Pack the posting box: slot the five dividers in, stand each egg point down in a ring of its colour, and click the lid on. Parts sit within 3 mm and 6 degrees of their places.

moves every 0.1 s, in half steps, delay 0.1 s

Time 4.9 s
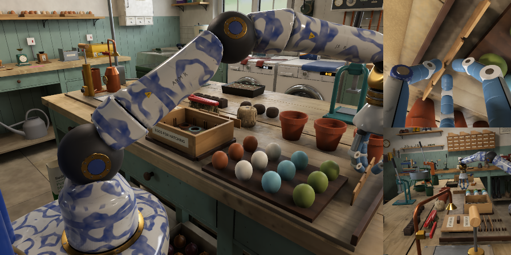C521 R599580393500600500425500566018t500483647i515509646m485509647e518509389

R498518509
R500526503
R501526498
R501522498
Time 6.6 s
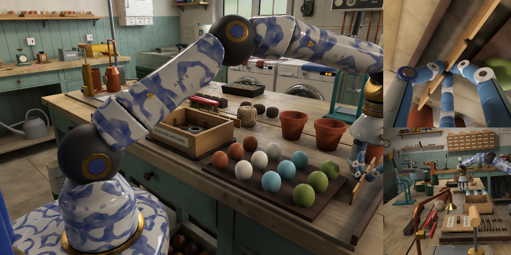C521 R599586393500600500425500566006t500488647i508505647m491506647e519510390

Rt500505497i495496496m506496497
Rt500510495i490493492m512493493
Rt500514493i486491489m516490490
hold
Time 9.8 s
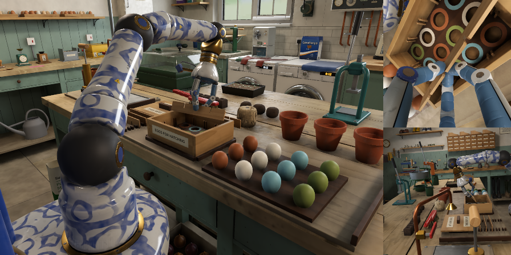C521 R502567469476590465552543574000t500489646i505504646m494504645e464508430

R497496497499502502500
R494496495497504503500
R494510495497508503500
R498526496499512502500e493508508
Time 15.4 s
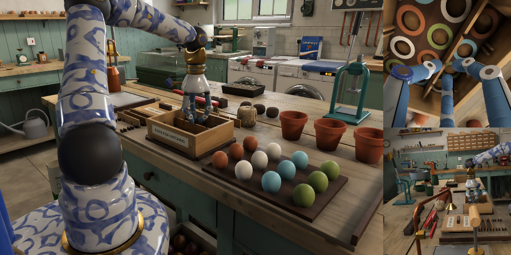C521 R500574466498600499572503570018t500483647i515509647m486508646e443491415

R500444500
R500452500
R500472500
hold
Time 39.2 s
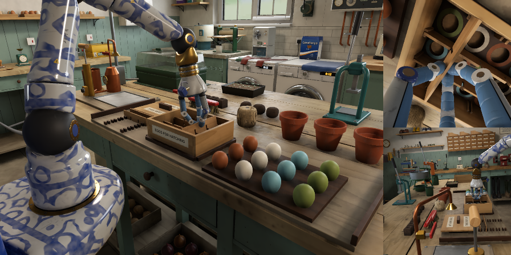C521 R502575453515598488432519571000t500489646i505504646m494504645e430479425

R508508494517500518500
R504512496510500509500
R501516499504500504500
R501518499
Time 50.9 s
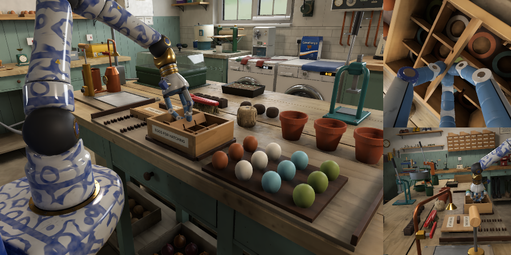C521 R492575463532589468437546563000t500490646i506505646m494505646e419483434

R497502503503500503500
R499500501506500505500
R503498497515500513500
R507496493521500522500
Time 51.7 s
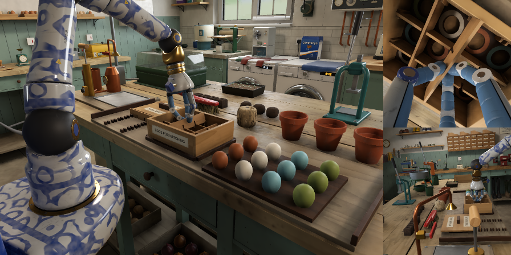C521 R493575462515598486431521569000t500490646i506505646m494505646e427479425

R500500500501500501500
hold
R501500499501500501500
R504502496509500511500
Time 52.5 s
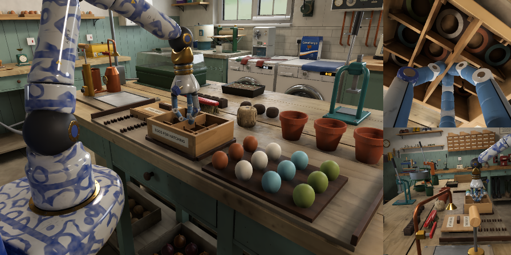C521 R494576461504600496429506570000t500490646i506505646m494505646e432478423

R501518499
R500516500
R500512500
hold
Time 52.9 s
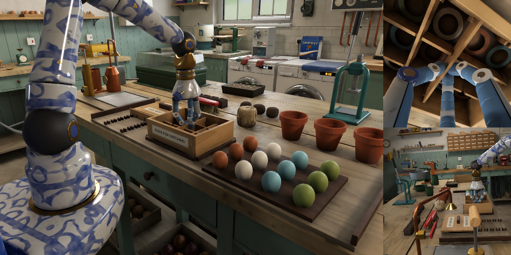C521 R494580461502600498429503570000t500490646i506505646m494505646e432479425

hold
hold
Rt500507497i493495495m507495495
Rt500499500i499500500m501500500
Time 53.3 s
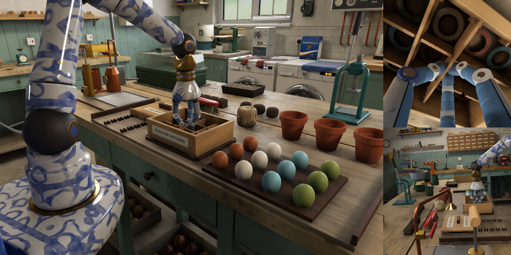C521 R494580461502600498429503570001t500490646i506505646m494505646e432479426

Ri501500500m499500500
Rt500499500i501501500m499501500
R501500499t500499499i502501499m498501499
Rt500498499i502501499m498501499
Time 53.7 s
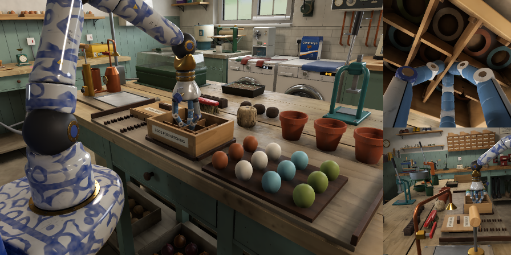C521 R494580461502600498429503570006t500487647i507506646m492506646e432479426

Rt500496500i503501500m497501500
Rt500498500i504501500m497501500
Ri504501501
Ri504501501m499500500
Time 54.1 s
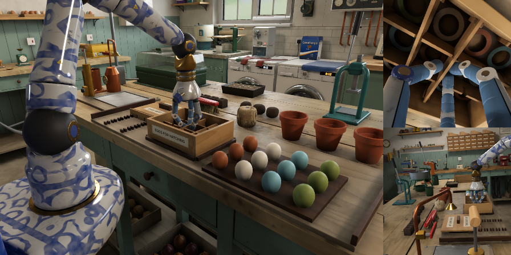C521 R494580461502600498429503570010t500485646i509507645m490508646e432479426

R499494499i504501501
R499482499i505501501
R500472500i504501501
R500470500m498501500
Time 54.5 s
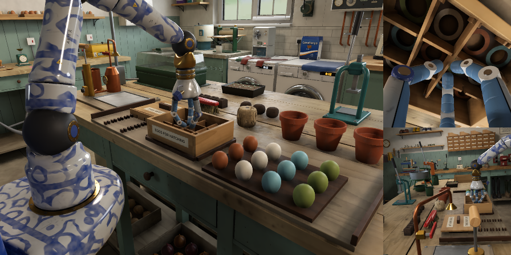C521 R494577461502600498429503570013t500485646i513508646m489507646e431478424

R500478500
hold
Rm498500501
Ri500500501
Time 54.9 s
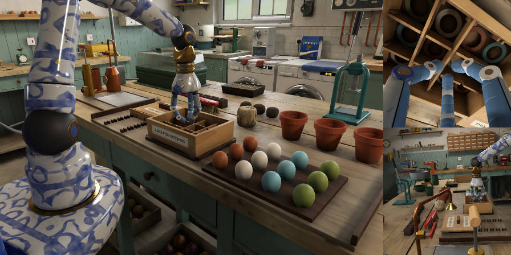C521 R494574461502600498429503570015t500485646i513508646m487508647e431478422

hold
Rt500498501i501500501m499500500
R491488510500492500500i501500500
R479474524499482501500t500499500
R460472542499466501500
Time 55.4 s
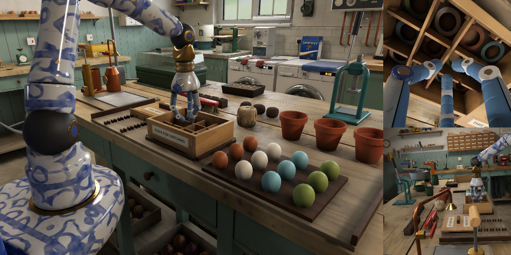C521 R492571463502600498425503566017t500483647i514508647m486508647e430477421

R442480561499448501500
R432488573500438503500
R429494573500436503500
R429500573500436503500
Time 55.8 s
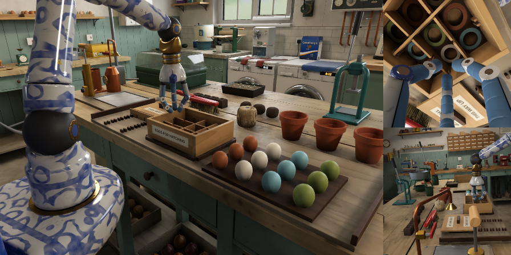C521 R481569475502600498407503536017t500483646i514509647m486508647e428477421

R428502575500436503500
R429506573500436503500e483512531
R429508573500436503500
R429508573501436501500
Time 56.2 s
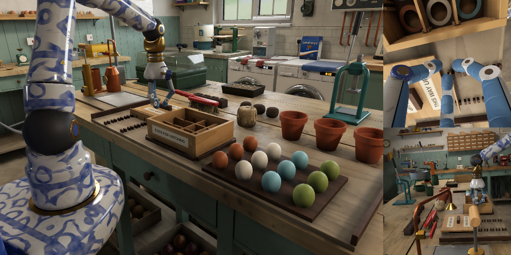C521 R464569492501600498401501484017t500483646i514509647m486508647e424480428

R432510573501438501500
R430516572502438504500
R432524570502438504500
R446530557501450501500
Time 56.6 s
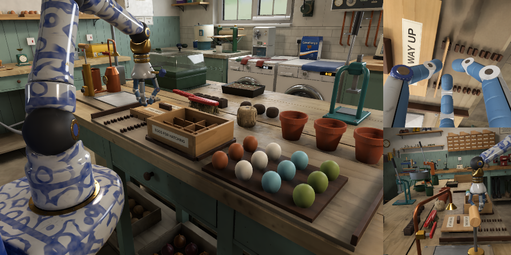C521 R449573507500600499418500442017t500483646i514509647m486508647e423484436

R462534539503466500500
R480526520501482501500
hold
hold
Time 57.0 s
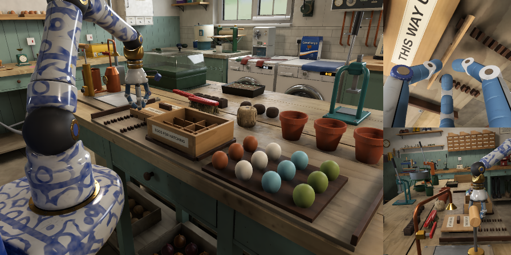C521 R444578513500600499429500429017t500483646i514509647m486508647e422487441

hold
R501512499e493502505
R500526497
R500530497
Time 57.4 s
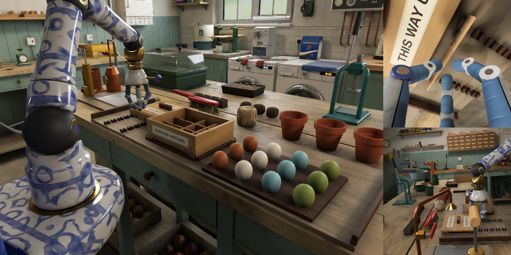C521 R444580512500600499429500430017t500483646i514509647m486508647e421487441

R501524499
R503518500
R501516501
hold
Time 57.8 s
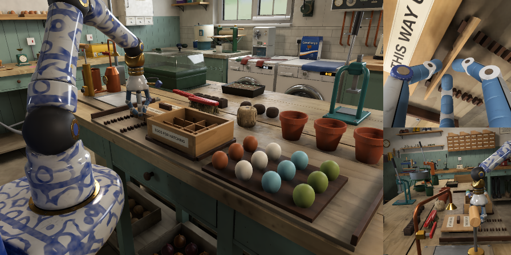C521 R444585512500600500429500430017t500483646i514509647m486508647e422488443

hold
hold
Rt500502500i498498500m503498500
Rt500505500i496497500m505497500
Ri496497500
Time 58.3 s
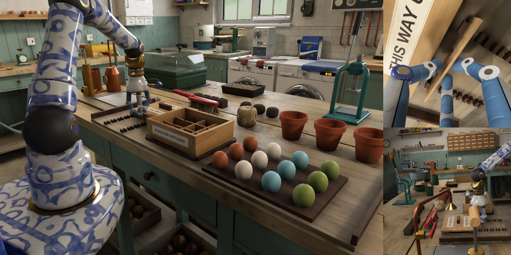C521 R444585512500600500429500430013t500485646i513507647m488507647e422489443

Rt500505500i495497500m505497500
Rt500503500i495497500m505497500
Rt500499500i495497500m501499500
Ri494497499m500500499
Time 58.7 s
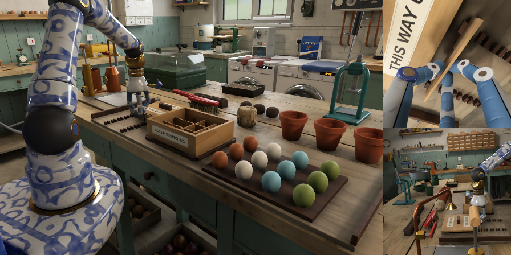C521 R444585512500600500429500430006t500488647i508505648m492505648e422489443

Rt500506498i495497497m506496497
Rt500512495i491494494m512493493
Rt500516492i487491490m517490489
Ri486490489m516489489
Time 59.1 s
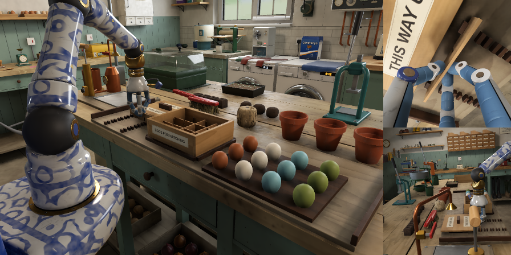C521 R444585512500600500429500430001t500489647i506504647m494505646e422489443

Rm516490489
Ri487490490
Ri485491489
Rt500513493
R500496500
R501478499
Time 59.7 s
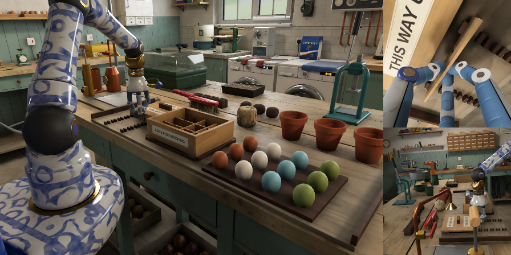C521 R444585512500600500429500430000t500489647i506504646m495504646e422489443

R505456494500506497500
R519444482497524492500
R532442467494544489500
R544450454492556485500
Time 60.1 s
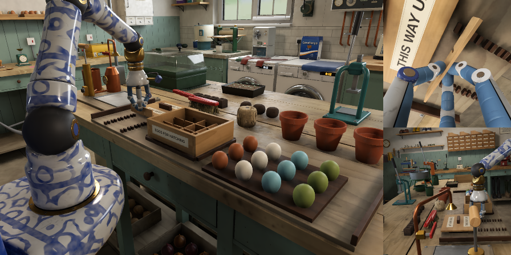C521 R447576510504600498421502438000t500489647i506504646m495504646e421485438

R552458445492560482500
R556466440495560479500
R558470439496560478500e487486475
R559474437499560477500e489488477
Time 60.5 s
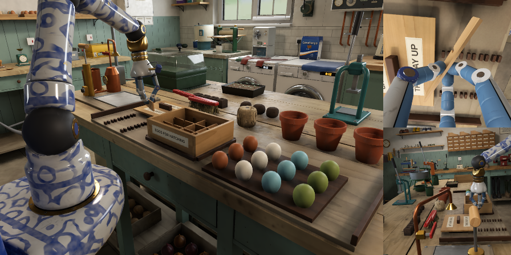C521 R458568498514599491404511476000t500489647i506504646m495504646e419482432

R557476436500560476500e490490478
R562480434501560474500
R562482434503560473500
R560490436503558473500
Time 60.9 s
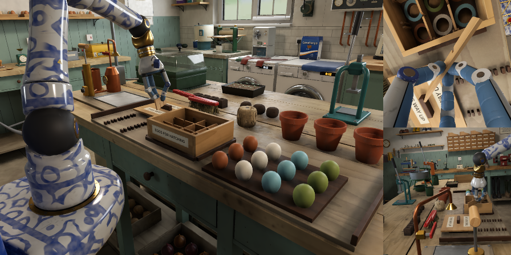C521 R471563485525595483406528519000t500489647i506504646m495504646e418479427

R558498439504554474500
R544510454503540479500
R528520469502524486500
R513518485501512493500
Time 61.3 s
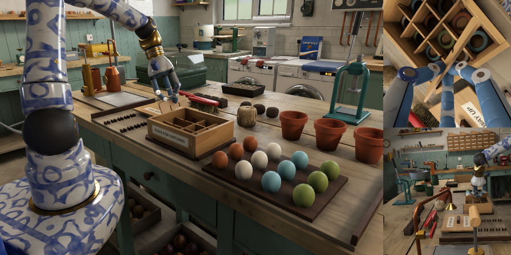C521 R482564473533591476423541549000t500489647i506504646m495504646e418479426

hold
hold
hold
hold
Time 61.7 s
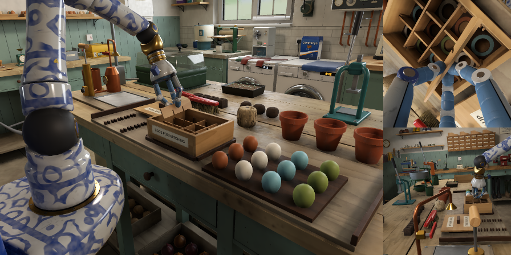C521 R483565472534591475426542552000t500489647i506504646m495504646e418479427

R500518497500506494500
R500534497501512490500
R500534500500518492500
R501526501500522497500
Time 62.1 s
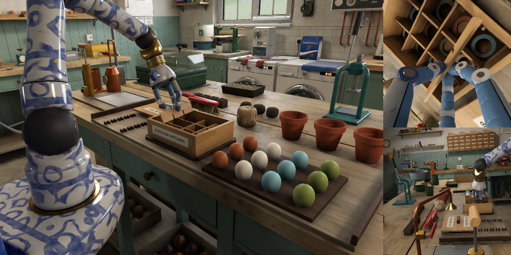C521 R483570472536589473432545558000t500489647i506504646m495504646e416481431

R504522501500518500500
R503520500500512500500
R500514500
R499508501
